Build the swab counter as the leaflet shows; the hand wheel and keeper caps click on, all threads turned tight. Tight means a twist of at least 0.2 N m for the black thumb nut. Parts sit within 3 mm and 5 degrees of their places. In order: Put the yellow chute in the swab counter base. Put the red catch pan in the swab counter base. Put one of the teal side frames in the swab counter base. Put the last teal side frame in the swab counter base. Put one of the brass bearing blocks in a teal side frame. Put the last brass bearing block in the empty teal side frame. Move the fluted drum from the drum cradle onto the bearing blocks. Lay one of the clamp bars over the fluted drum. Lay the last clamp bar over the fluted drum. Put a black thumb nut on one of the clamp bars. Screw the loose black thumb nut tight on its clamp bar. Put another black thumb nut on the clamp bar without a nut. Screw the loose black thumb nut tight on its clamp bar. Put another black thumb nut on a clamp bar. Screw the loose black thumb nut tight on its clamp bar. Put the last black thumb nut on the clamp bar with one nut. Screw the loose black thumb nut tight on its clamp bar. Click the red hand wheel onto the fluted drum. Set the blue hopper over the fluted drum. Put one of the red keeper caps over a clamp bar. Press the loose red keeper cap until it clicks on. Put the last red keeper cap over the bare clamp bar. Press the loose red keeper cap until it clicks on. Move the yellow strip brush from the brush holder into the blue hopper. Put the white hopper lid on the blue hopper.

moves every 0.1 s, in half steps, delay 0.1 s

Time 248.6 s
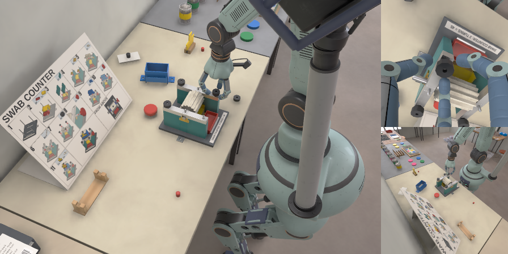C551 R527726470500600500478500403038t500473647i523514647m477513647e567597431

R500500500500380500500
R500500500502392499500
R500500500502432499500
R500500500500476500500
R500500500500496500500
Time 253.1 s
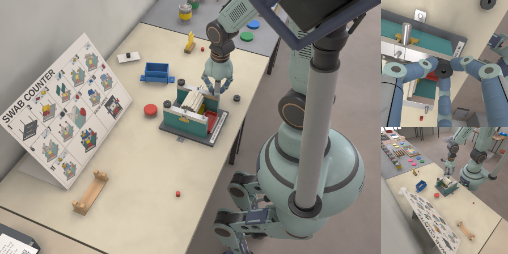C551 R527727470501600500583499444019t500482646i514509646m485509646e566597432

R500496500500496500500t500518491i480487487m520485486
R500496500500486500500t500506497i493495496m507494496
R500496500500448500500t500499500i501500500m499501500
R499498498500408500500t500497500i503501500m498502500
R499498498500390500500t500496500i504502500m497503500
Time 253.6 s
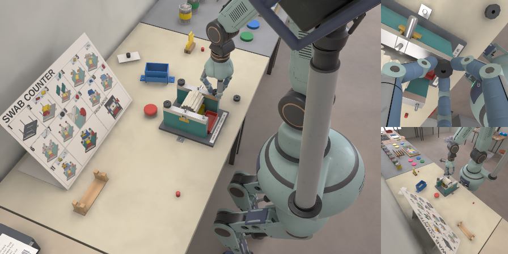C551 R527726470501600500598499479024t500479646i516510646m483510646e566597432

R500498500500384500500t500494500i507503500m495503500
R500500500500382500500t500494500i507503500
R500500500499382498500t500497500i504502500
R500500500499382498500
R500500500500382500500
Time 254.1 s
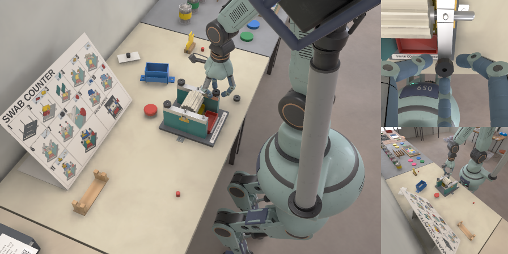C551 R527726470501600500562499578037t500473646i523513646m478513646e566597431

R500500500500380500500m499501500
R500500500499382498500
R500500500499384498500
R500500500498384501500
R500500500498382501500
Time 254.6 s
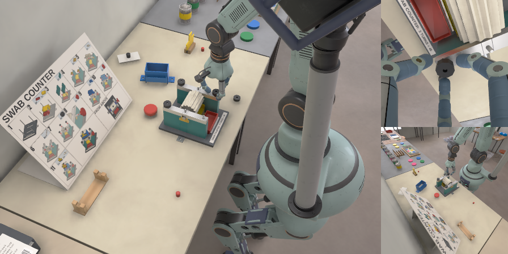C551 R527726470501600500457500590037t500473646i523513646m477514646e566597431

R500500500500380500500
R500500500500384500500
R500500500499382498500
R500500500499382498500
R500500500500384500500
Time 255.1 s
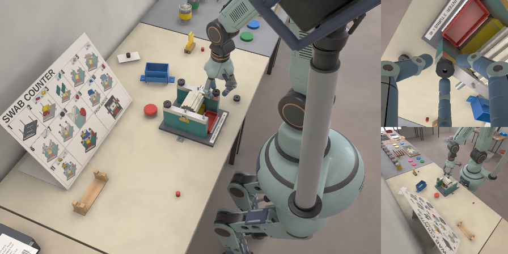C551 R527726470501600500400501500037t500473646i523513646m477514646e566597431

R500500500500380500500
R500500500500380500500
R500500500500380500500
R500500500500382500500
R500500500502380499500
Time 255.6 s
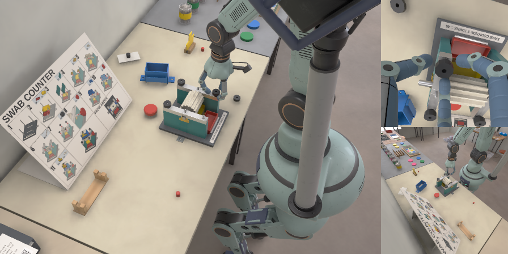C551 R527726470500600500457500410037t500473646i523513646m477514646e566597431

R500500500502380499500
R500500500499382498500
R500500500499390498500
R500500500500432500500
R500500500500478500500
